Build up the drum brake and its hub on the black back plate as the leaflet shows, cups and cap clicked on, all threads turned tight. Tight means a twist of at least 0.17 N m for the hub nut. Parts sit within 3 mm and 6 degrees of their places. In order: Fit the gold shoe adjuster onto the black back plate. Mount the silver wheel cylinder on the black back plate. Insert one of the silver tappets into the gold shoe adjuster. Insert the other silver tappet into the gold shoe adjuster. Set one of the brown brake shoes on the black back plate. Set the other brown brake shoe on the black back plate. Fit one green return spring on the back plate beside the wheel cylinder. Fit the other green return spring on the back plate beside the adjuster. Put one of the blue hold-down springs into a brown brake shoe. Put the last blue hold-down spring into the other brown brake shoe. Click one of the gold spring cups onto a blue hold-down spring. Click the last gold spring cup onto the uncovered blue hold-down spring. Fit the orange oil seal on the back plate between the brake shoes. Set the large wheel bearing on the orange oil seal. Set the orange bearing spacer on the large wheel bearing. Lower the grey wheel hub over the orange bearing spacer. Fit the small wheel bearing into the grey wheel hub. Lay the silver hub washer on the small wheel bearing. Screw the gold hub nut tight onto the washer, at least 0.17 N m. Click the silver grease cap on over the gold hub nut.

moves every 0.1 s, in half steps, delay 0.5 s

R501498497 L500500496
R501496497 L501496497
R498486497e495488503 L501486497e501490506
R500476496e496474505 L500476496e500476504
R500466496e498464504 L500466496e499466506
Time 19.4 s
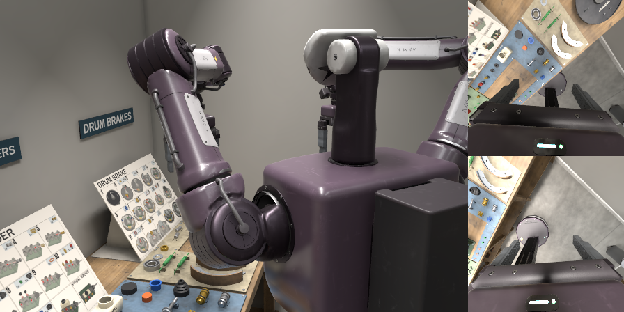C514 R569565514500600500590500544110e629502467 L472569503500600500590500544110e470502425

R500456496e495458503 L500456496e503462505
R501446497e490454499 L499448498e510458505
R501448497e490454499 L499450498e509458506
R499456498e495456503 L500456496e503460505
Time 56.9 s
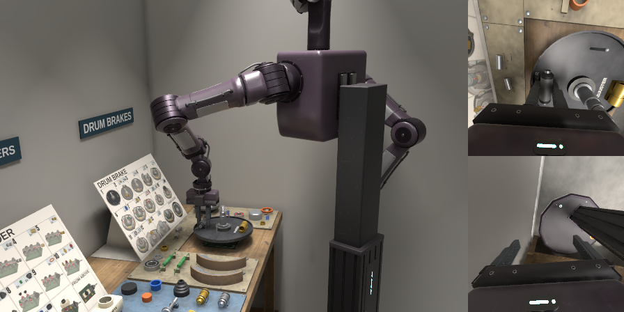C514 R612697625501600501503501400110e646566591 L469650600500600499597500475024e453539541

hold
hold
L503476501
L501456502500500500497
L491450508
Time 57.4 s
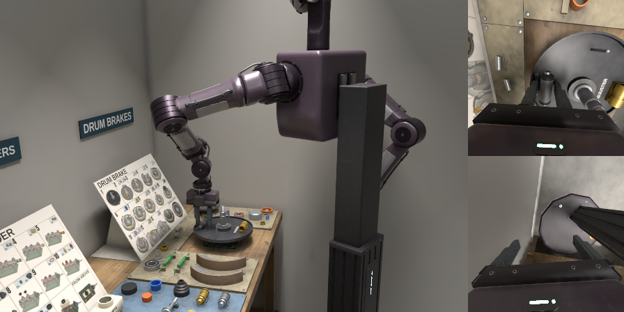C514 R612697625501600501503501400110e646566591 L469650600500600499597500475034e453539541

L478456518500502500500
L451476539500504500500
L429502556500504500500
L423522561500504500500
L428534558500504500500e501512567
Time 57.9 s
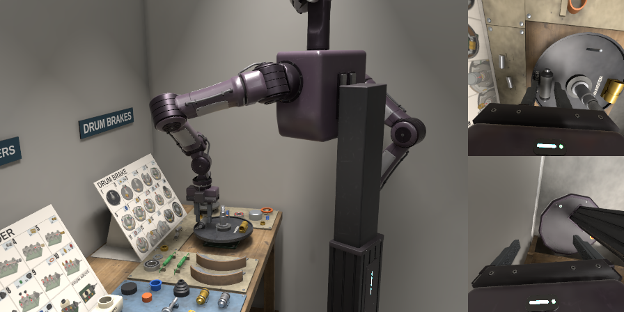C514 R612697625501600501503501400110e646566591 L469644601500600499597500475034e452536539

L446540542500504500500
L467536527
L489528509501502502500
L498516501
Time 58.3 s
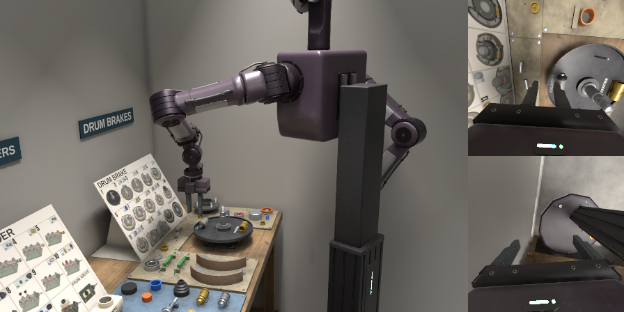C514 R612697625501600501503501400110e646566591 L457641610500600500596500472031e452536548

hold
L502502499
hold
hold
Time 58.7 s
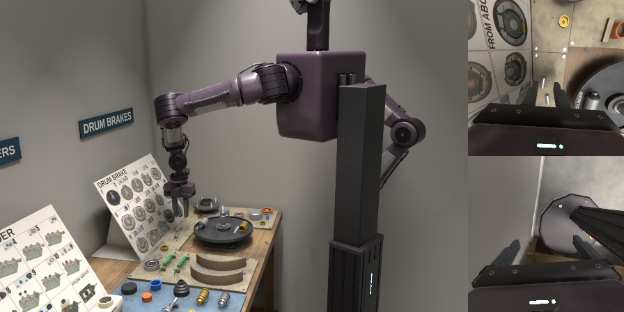C514 R612697625501600501503501400110e646566590 L446649618501600499595499470031e453539557

hold
hold
hold
L502512499500506500500
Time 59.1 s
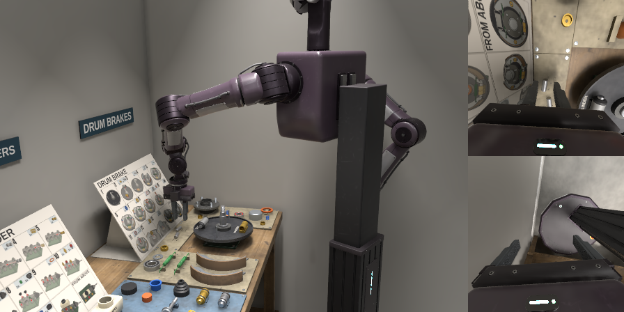C514 R612697625501600501503501400110e646566590 L446651618500600500595500470031e453540558

L501528497500514500500
L502534499500512500500
L502530499501506502500
L501522497
L502512499
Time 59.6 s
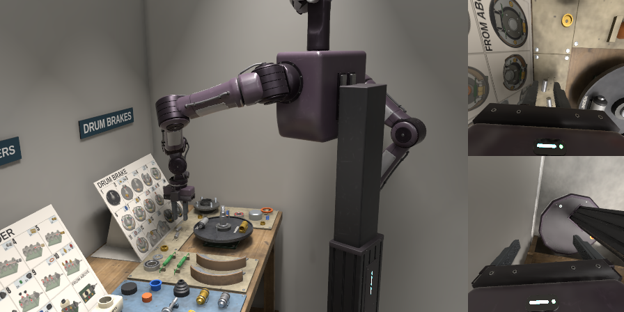C514 R612697625501600501503501400110e646566590 L446652619500600500595500469031e453541558

L503504501
hold
hold
L502498499500500500469
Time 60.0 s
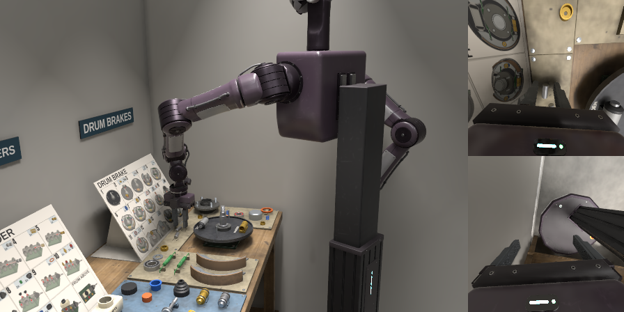C514 R612697625501600501503501400110e646566590 L445659618500600500593500462031e455544560

hold
hold
hold
hold
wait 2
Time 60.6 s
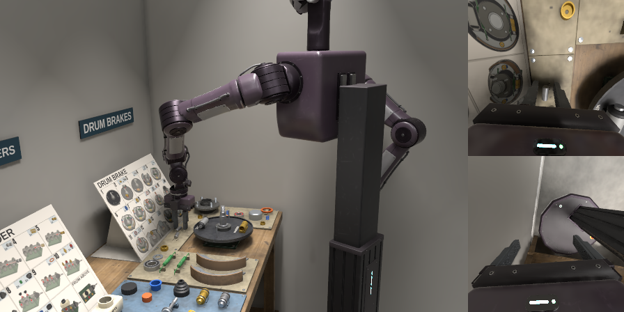C514 R612697625501600501503501400110e646566590 L446660618500600500593500462031e455545561

hold
hold
hold
L503476498
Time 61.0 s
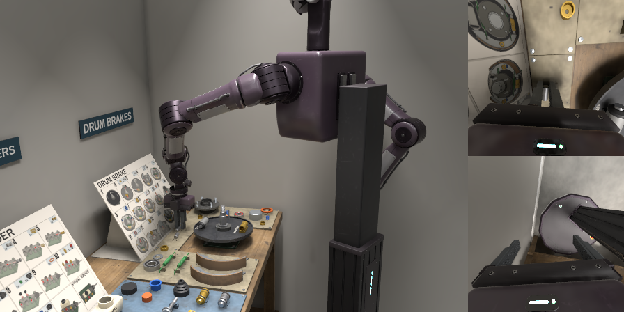C514 R612697625501600501503501400110e646566590 L446660618500600500593500462013e455545561

L511452498
L535438495500498500500
L564432489500496500500e489468474
L586442487500494500500
L600458483499494498500
L607470484499494498500
L608478485500494500500
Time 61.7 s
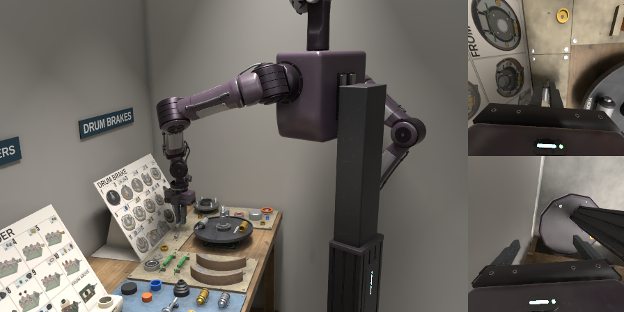C514 R612697625501600501503501400110e646566590 L447653618500600500593500462013e454542558

L608484485500496500500e503510517
L609488482499496498500e505512527
L610494484499494498500
L609502482500494500500
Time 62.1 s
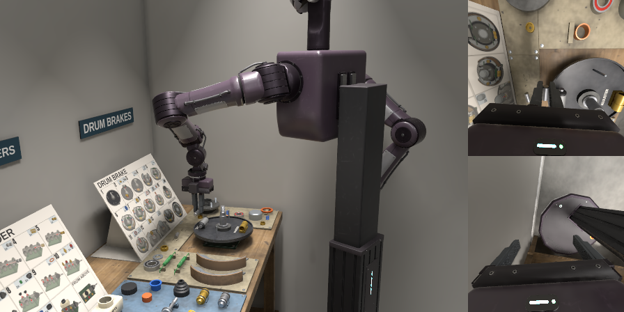C514 R612697625501600501503501400110e646566591 L470641615500600500594500467013e452538552

L597518485500494500500
L579532487500494500500
L545536486
L512534485
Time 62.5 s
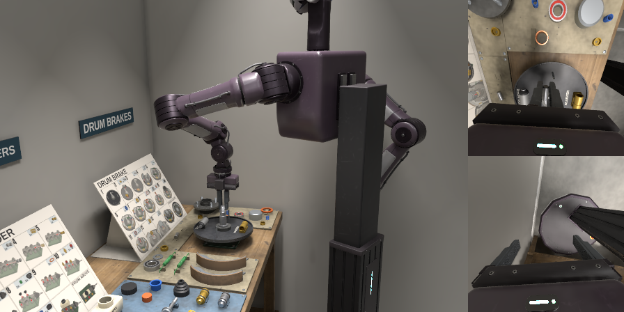C514 R612697625501600501503501400110e646566590 L494639611500600500596500471013e453541556

L497522483
L495508484
hold
hold
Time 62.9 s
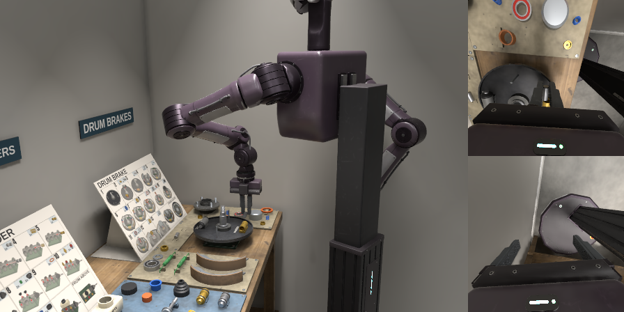C514 R612697625501600501503501400110e646566590 L510644609500600500597500474013e457548563

hold
L502498499
hold
hold
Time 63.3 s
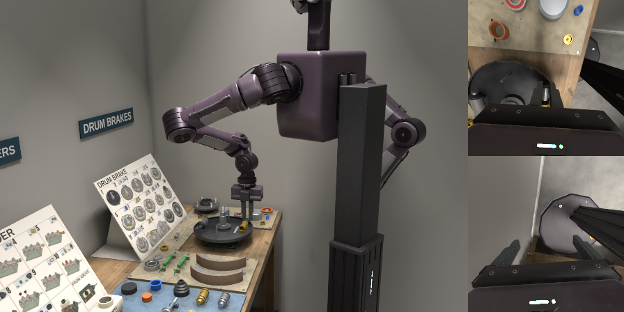C514 R612697625501600501503501400110e646566590 L509648606500600500597500475013e457551561

hold
hold
L499500494
L496500486498500501500
L496498482
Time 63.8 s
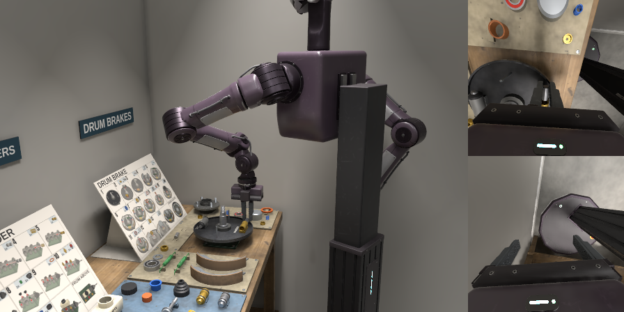C514 R612697625501600501503501400110e646566590 L510648605500600500597500474013e457551560

L497498480
L497500480e494490487
L498500482
L496498486
L498498489
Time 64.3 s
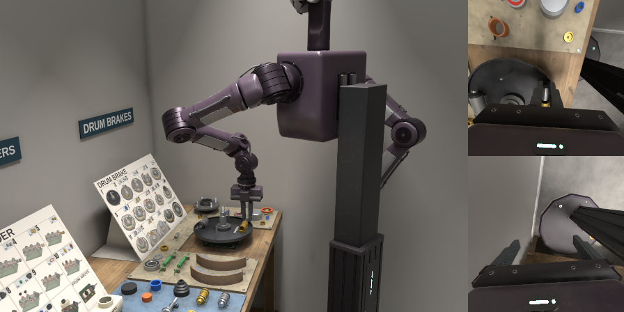C514 R612697625501600501503501400110e646566590 L509648604500600500597500474013e457550559

L500498493
hold
hold
L501500497499500498510
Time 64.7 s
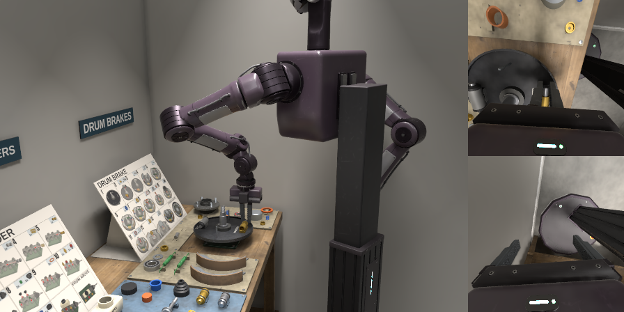C514 R612697625501600501503501400110e646566591 L508648600499600500597500474013e456549556

hold
L501500497
hold
hold
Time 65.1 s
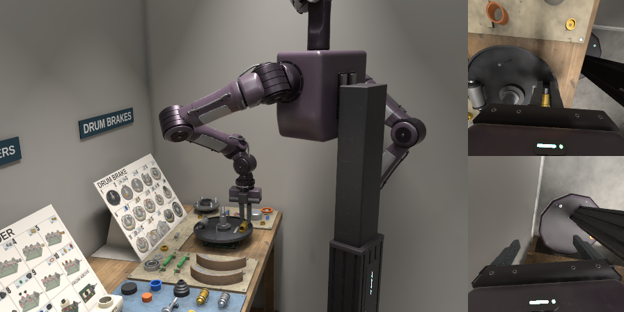C514 R612697625501600501503501400110e646566591 L508648599500600500597500475013e456548555

hold
hold
hold
hold
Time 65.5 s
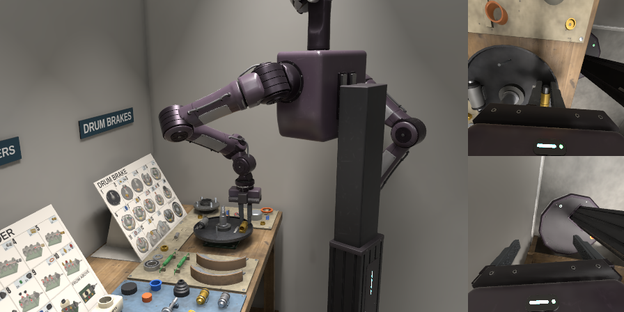C514 R612697625501600501503501400110e646566591 L508648599500600500597499474022e456548554

L502480499
L502456499
L494432499501498502500
L483418499500496500504e483448496
L456426497498494501500e480440475
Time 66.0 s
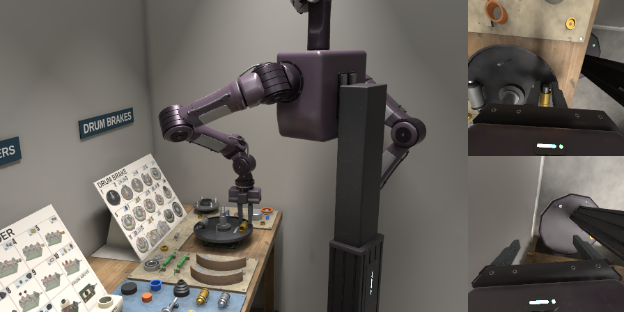C514 R612697625501600501503501400110e646566591 L507648599500600499597499475023e456548554

L429446495498492501506e484438451
L411472493500490500500e492448437
L403490494500492500500
L401504495500492500500
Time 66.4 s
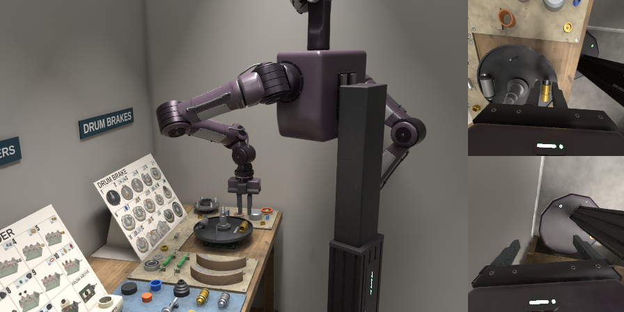C514 R612697625501600501503501400110e646566591 L506637599500600500597500475023e454545554

L404514496500492500500
L405522497500492500500
L406528496500492500500
L411536496501492502500
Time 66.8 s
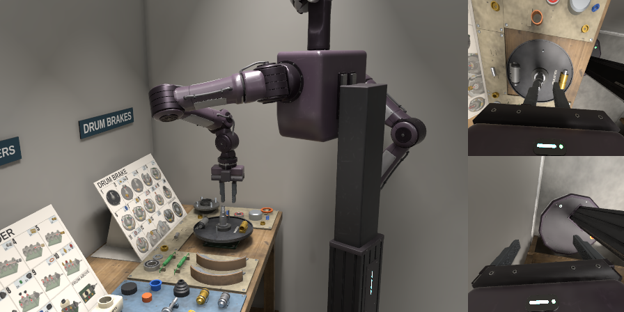C514 R612697625501600501503501400110e646566591 L490627598500600500598500482029e451532544

L412542495501492502500
L422552496501492502500
L435560498500494500500e498518527
L460556499498496501500e498516527
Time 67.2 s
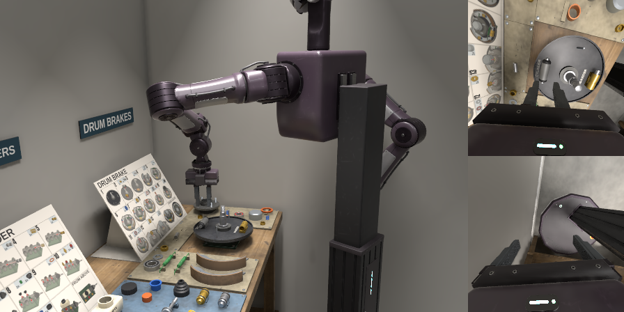C514 R612697625501600501503501400110e646566591 L465632597501600499599499488029e452530533

L481544500499496503500e500516519
L497530499
L504516500
hold
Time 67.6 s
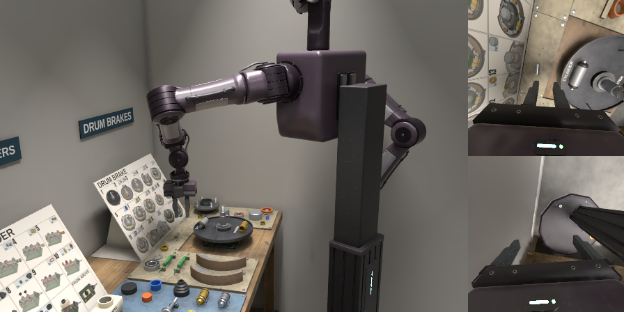C514 R612697625501600501503501400110e646566591 L449642596501600500600499494029e453532534

hold
hold
hold
hold
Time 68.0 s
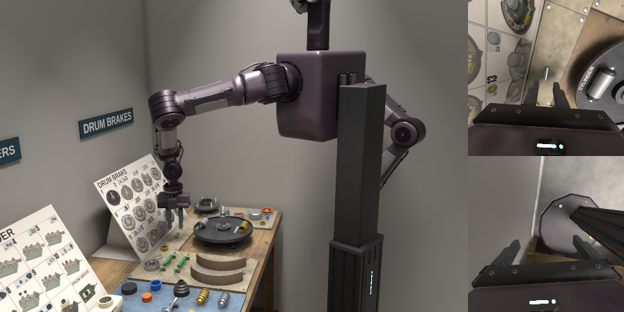C514 R612697625501600501503501400110e646566590 L444651596500600499600500496029e452536539

hold
L504498502500518500500
L505498504500536500500
L506498506500546500500
L508496509502550499500
L509496511502552499500
L511496510500554500500e496488517
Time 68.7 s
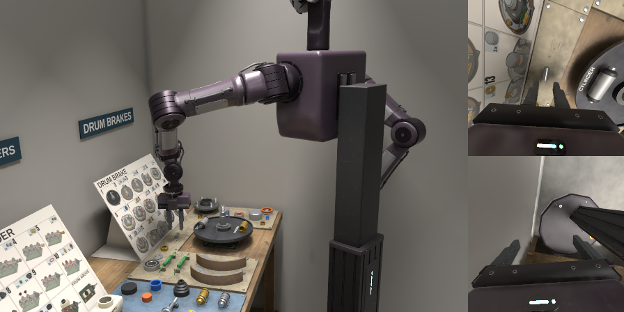C514 R612697625501600501503501400110e646566591 L444651597500600499600500496029e452536539

L510496513500552500500e496490521
L510496513500552500500e497492518
L510496513500552500500e497492518
L510496513500552500500e498492515
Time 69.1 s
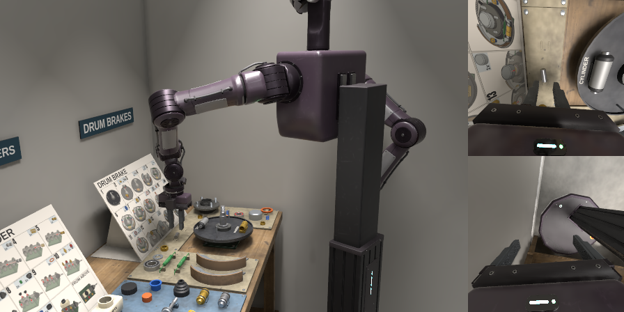C514 R612697625501600501503501400110e646566591 L445651598501600500591499459029e452535541

L510496513501552502500e498494520
L511496514501552502500e498490520
L510496513500552500500
L510498513500552500500e499498514
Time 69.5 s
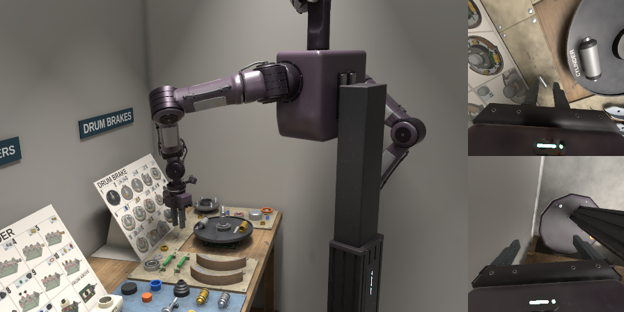C514 R612697625501600501503501400110e646566591 L447651601501600500567499426029e451533545

L512498512500552500500e501506509
L512498512500552500500
L509498511500552500500
L508500509500552500500e501502509
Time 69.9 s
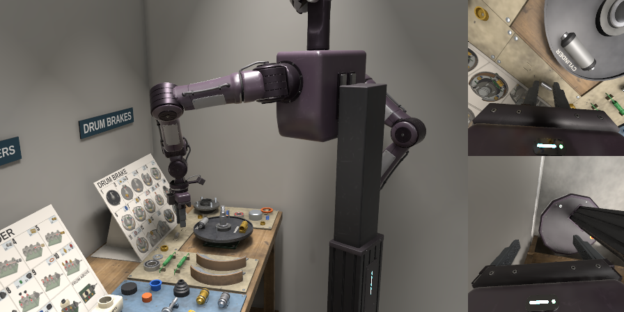C514 R612697625501600501503501400110e646566591 L449650603500600500537500407029e451531548

L507502507500552500500e501508506
L506504506500550500500
L505514504500536500500
L504524502500518500500
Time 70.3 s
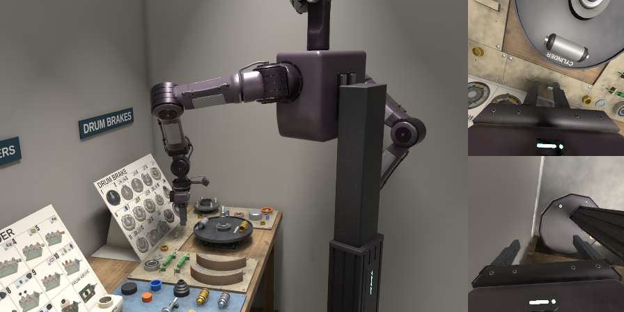C514 R612697625501600501503501400110e646566590 L451650606500600500497500400029e451531551

L504534500
L502536499
L502528499502500499500
L502516499502500499471e503516498
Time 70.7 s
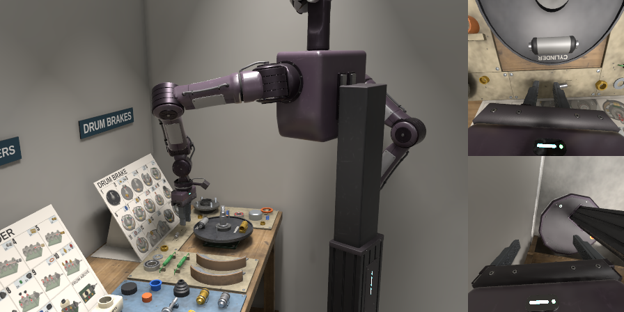C514 R612697625501600501503501400110e646566591 L452651608500600499458500409029e451531553

L502506499501500502500e502512496
hold
L503498501
hold
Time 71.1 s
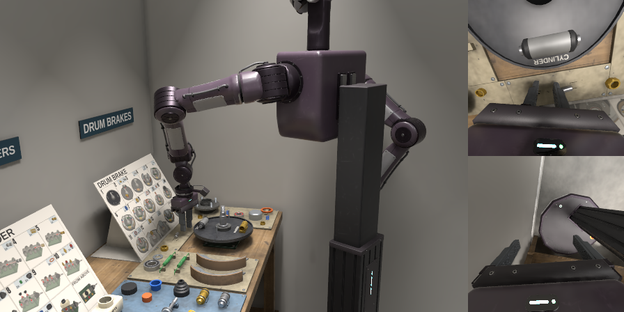C514 R612697625501600501503501400110e646566590 L452659608501600499451500413029e452536557

hold
hold
hold
L502484499500488500509
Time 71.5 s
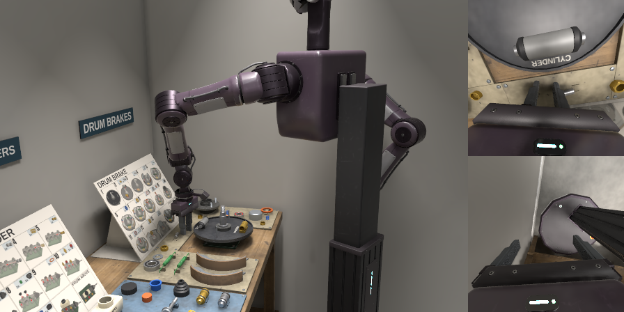C514 R612697625501600501503501400110e646566591 L452660608500600500451500413013e452537556

L501470497500474500515
L499470494500462500500
L496478490500450500521
L495484489500446500500
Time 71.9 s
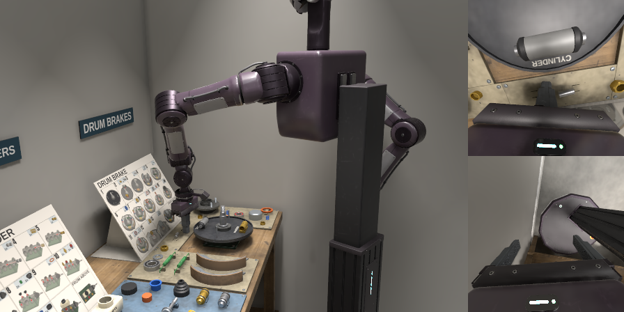C514 R612697625501600501503501400110e646566591 L452660608500600500451500413000e452538556

L494486487500446500506
L494488487500444500500
L494490487500444500500
L494490487500446500500
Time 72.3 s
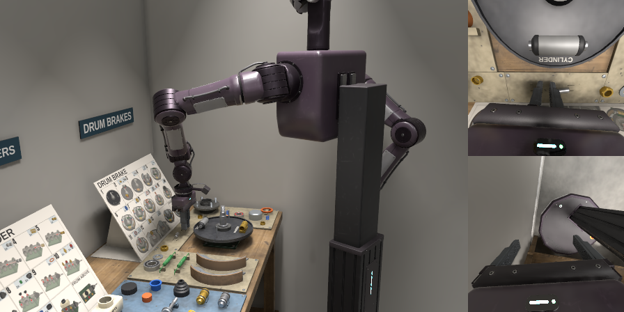C514 R612697625501600501503501400110e646566591 L451655608500600500472500404020e452536553

L492490486500446500500e501498486
L493492485500444500500
L493494485500444500503
L493496485500446500500
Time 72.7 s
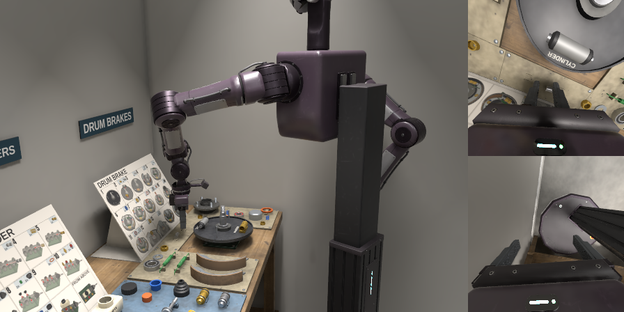C514 R612697625501600501503501400110e646566591 L450653605500600500515500401027e452537547

L493494488500446500500
L494494487499446498500
L494496487500446500503
L495498489500444500500
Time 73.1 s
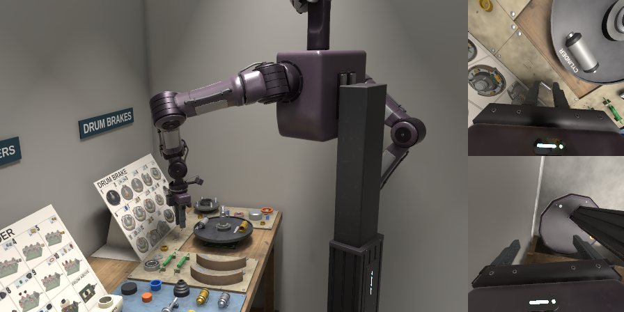C514 R612697625501600501503501400110e646566591 L448651602500600501555500416027e452537543

L495500489500446500500e501502494
L495500491498450501500
L498502492498454501500
L500504496500468500500
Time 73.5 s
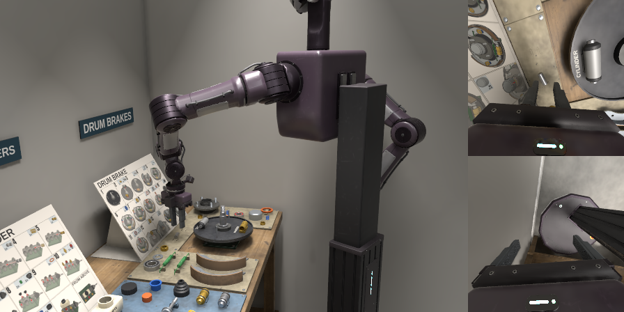C514 R612697625501600501503501400110e646566591 L445650599500600501587500451030e453539538

L502504499500482500500
hold
L504498500500498500500
L502498499
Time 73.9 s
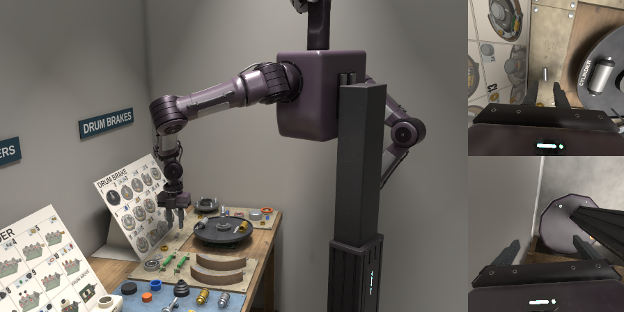C514 R612697625501600501503501400110e646566591 L444650597500600500599500483030e454539537

hold
hold
hold
hold
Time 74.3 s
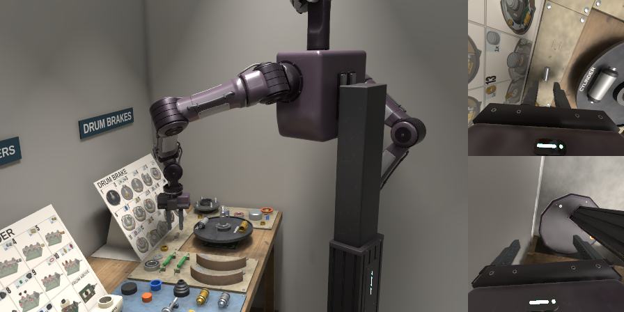C514 R612697625501600501503501400110e646566591 L444651597500600500600500496030e454540536

hold
L504514500501506502500
L504530500501508502500
L503534498500506500500
L502530499500504500500
L503522501
L503510501
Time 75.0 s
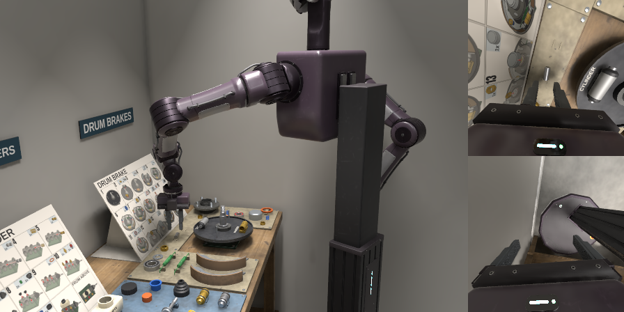C514 R612697625501600501503501400110e646566591 L444651596500600500600500496030e454540536

L503502501
L502500499
L502500499500500500470
L503498501
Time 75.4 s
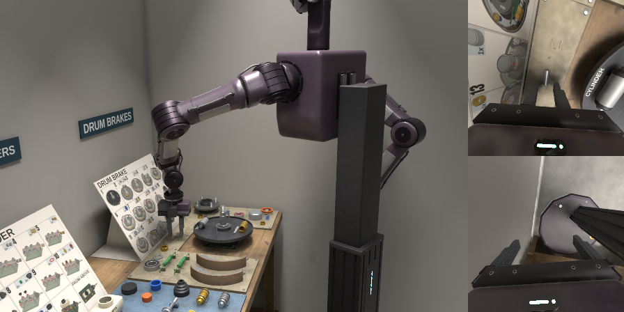C514 R612697625501600501503501400110e646566591 L444659596500600500600500491030e455543538

hold
hold
hold
L502498499
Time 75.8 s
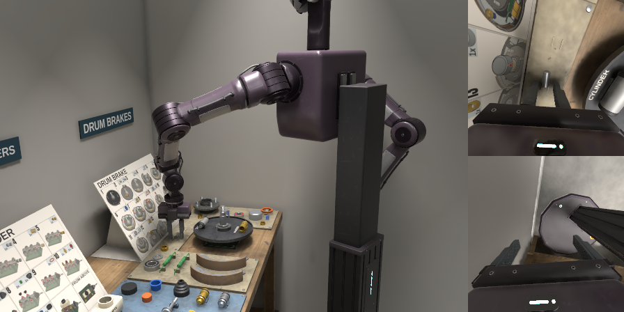C514 R612697625501600501503501400110e646566591 L444660596500600500600500491030e455544539

hold
hold
hold
L503478501
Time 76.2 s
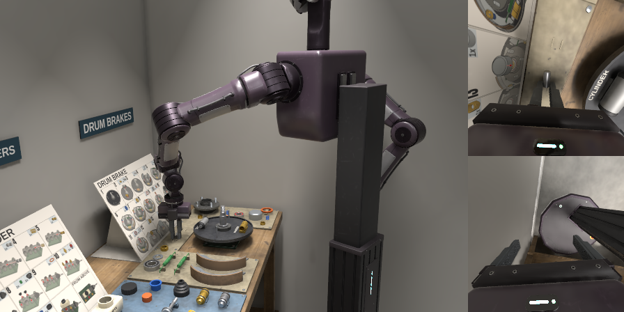C514 R612697625501600501503501400110e646566591 L444660596500600500600500491013e455544539

L508454498498502501500
L527434490500504500500
L550426479500506500500e500464453
L573438469500506500500e503466451
L588456465500506500500
L595470460500508500500
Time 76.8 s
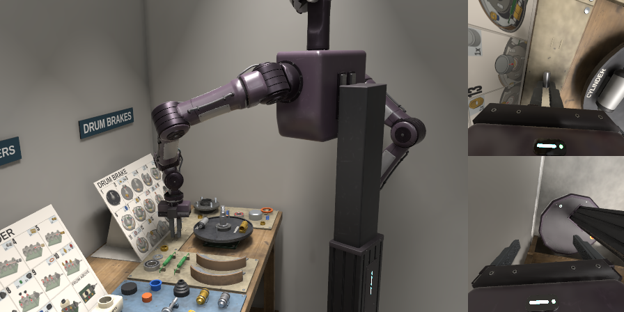C514 R612697625501600501503501400110e646566591 L444657596500600500600500491013e455544538

L598480461500508500500
L600488460499506498500
L600492460499506498500
L600498457500508500500
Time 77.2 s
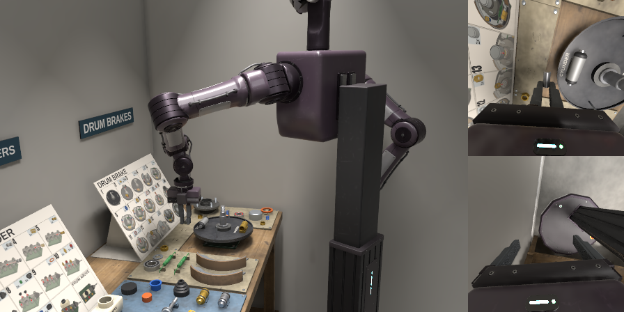C514 R612697625501600501503501400110e646566590 L459642590499600501599501486013e455535526

L599504458500508500500e506508491
L587518466500506500500
L570530473500506500500
L543536490499506498500
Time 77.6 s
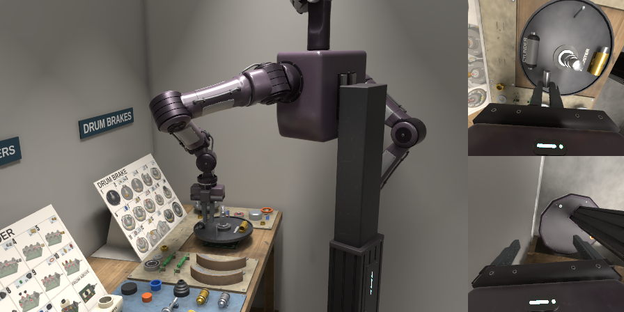C514 R612697625501600501503501400110e646566591 L480639581500600500598500481013e458535519

L517532508
L507520515
L504506514
L502500508
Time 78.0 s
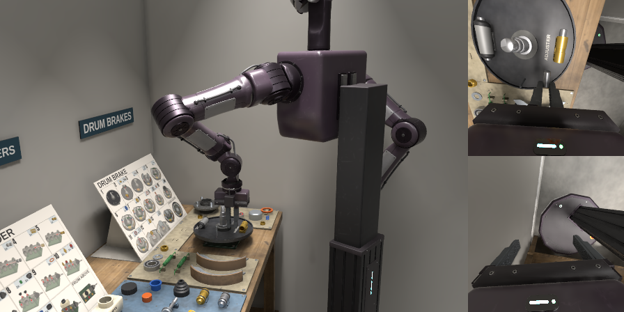C514 R612697625501600501503501400110e646566591 L499643573499600500597501476013e459539518

hold
hold
hold
hold
